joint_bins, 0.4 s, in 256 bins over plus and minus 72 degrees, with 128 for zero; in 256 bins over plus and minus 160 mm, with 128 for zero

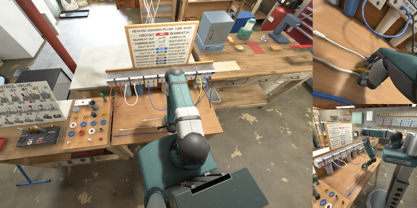R joints 12 83 128 -68 13, 372 -44 4, 5 13 -99, 92 -39 0, 9, tips 17 29 105, 18 62 107, 6 43 73. Torso joints 843. Base. Head -18 58. Camera 5 152 980, 50 -16 -85, -31 -95 0

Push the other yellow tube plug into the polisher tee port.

128 127 127 130 128 27 128 129 129 128 130 129 128 128 129 128 128 128 128 128 128
